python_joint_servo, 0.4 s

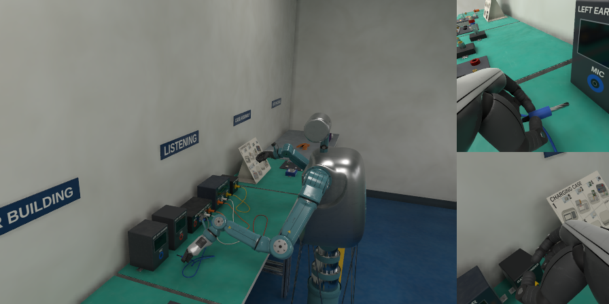R joints 13 48 11 131 26 -75 102, 521 -382 1086, 73 42 -55, 50 -87 0, 7, tips 18 31 106, 18 63 108, 6 44 74. L joints 22 34 -5 93 -3 -77 101, 555 490 866, 52 -5 -85, -9 -100 1, 1, tips 18 -36 106, 18 -59 108, 7 -45 63. Torso joints 314. Base. Camera -95 1624 1710, 36 -89 -26, -93 -38 1
right.servo_j([0.219, 0.845, 0.186, 2.285, 0.446, -1.305, 1.781])
right.gripper.move(0.007)
right.move_thumb(0.018, 0.031, 0.106)
right.move_index(0.018, 0.063, 0.108)
right.move_middle(0.006, 0.044, 0.074)
left.servo_j([0.386, 0.591, -0.081, 1.616, -0.050, -1.345, 1.760])
left.gripper.move(0.001)
left.move_thumb(0.018, -0.036, 0.106)
left.move_index(0.018, -0.059, 0.108)
left.move_middle(0.007, -0.045, 0.063)
torso.move(0.314)
base.move(0.000, 0.000, 0.000)

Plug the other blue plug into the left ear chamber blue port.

right.servo_j([0.218, 0.845, 0.187, 2.286, 0.447, -1.305, 1.781])
right.gripper.move(0.008)
right.move_thumb(0.018, 0.031, 0.107)
right.move_middle(0.005, 0.044, 0.074)
left.servo_j([0.563, 0.523, -0.135, 1.349, -0.132, -1.280, 1.797])
left.gripper.move(0.000)
left.move_thumb(0.019, -0.047, 0.100)
left.move_index(0.020, -0.048, 0.102)
